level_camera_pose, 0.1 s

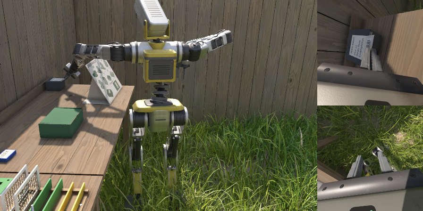R 165 541 2050, 0 100 0, 87 0 -49, 40. L -691 609 2213, -63 65 43, 71 71 -3, 4. Base. Camera 1483, 1 35 94, 100 -2 0
R541635762500600500587500451040 L327652803437565543571571497004 B500500500

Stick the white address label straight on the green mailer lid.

R541635763 L326650803437565543571571498000
